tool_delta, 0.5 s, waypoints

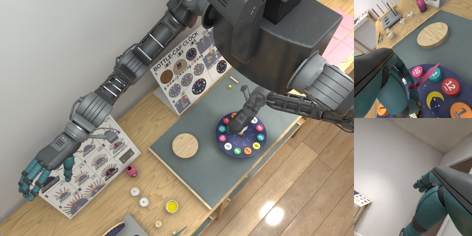R -382 790 180, -40 67 -62, -44 -74 -52, 96, tips 15 -12 123, 21 106 124, 4 106 125, -13 107 122. L 152 1354 550, -1 100 0, 75 0 67, 3, tips 19 -33 107, 18 -59 109, 7 -45 63, -10 -43 56. Base. Camera 1439, -7 91 41, 100 8 0

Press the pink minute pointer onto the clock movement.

R499500500t500500500i500500500r500500500 L468520505500499491497t502481489i504519486m500501501r500500500 B500500500
